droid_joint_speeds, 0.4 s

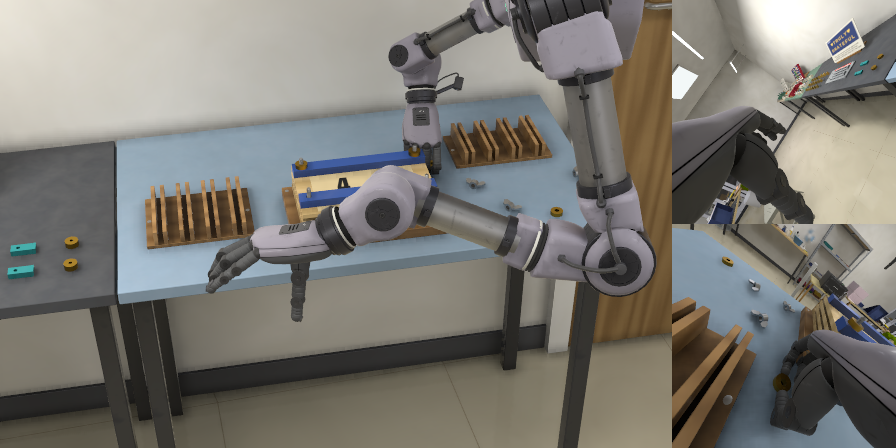R joints -22 37 74 81 -71 -121, 152 -439 -4, 0 0 -100, -2 100 0, 10, tips 16 28 107, 22 62 109, 5 44 74, -11 40 66, -27 37 59. L joints -20 18 130 0 -50 0, 432 342 310, 41 23 -89, -91 21 -36, 96, tips 15 12 123, 26 -105 124, 5 -106 125, -16 -106 122, -40 -102 103. Torso joints 658. Base. Camera 282 1489 1264, 3 -81 -59, -100 -1 -3

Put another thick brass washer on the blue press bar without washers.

[-0.09, 0.07, 0.16, 0.05, 0.03, 0.09, 1.00, 0.002, 0.009, 0.000, -0.001, -0.005, -0.002, 0.000, 0.000, -0.013, 0.000, 0.001, -0.012, 0.001, -0.001, -0.007, 0.00, -0.01, 0.00, 0.00, 0.00, -0.01, 0.00, 0.000, 0.000, 0.000, 0.000, 0.000, 0.000, 0.000, 0.000, 0.000, 0.000, 0.000, 0.000, 0.000, 0.000, 0.000, 0.001, 0.000, 0.000, 0.000]
